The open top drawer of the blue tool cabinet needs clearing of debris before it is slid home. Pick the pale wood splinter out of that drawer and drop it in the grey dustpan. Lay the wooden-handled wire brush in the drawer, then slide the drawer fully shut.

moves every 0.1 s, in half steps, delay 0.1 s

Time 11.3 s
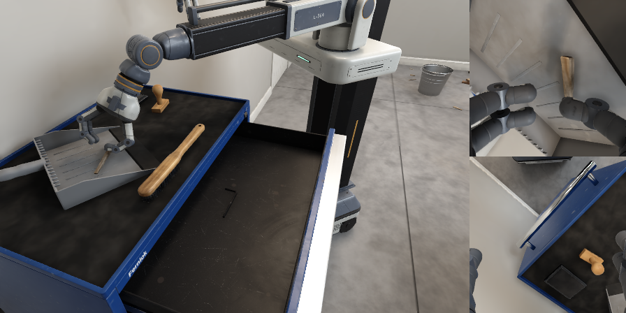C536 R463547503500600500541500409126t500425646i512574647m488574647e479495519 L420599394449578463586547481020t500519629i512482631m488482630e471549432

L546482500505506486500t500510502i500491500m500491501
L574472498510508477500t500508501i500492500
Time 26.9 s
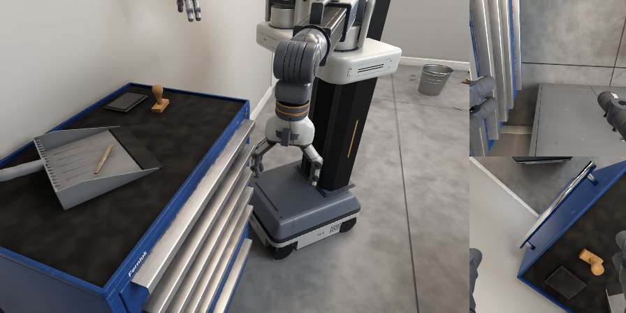C536 R463547502500600500541500409126t500425646i512574647m488574647e480495519 L526604373500600500594500465100t500559646i512442646m488442646e536542396

hold
hold
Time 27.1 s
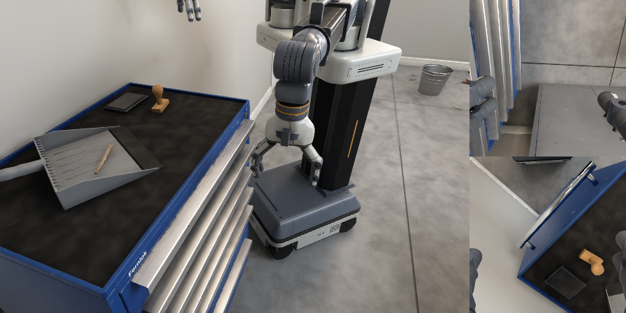C536 R463547502500600500541500409126t500425646i512574647m488574647e480495519 L526604373500600500594500465100t500559646i512442646m488442646e536542396

hold
hold
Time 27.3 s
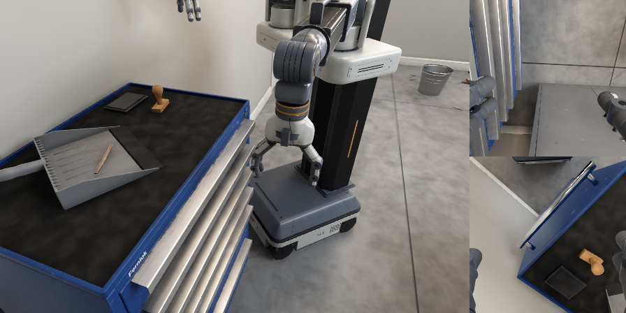C536 R463547502500600500541500409126t500425646i512574647m488574647e480495519 L526604373500600500594500465100t500559646i512442646m488442646e536542396

done
